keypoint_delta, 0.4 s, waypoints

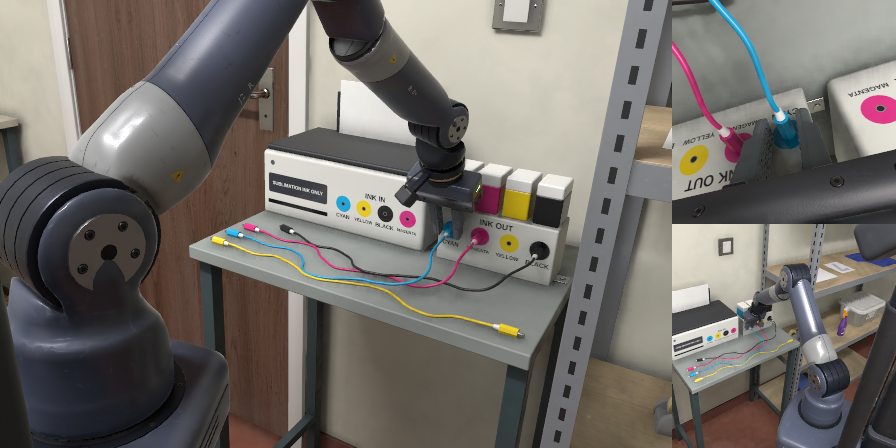R 203 389 954, 22 91 36, -85 -1 53, 24. Camera 458, 1 38 93, 100 -3 0

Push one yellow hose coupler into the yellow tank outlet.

R491465486511500480522500494
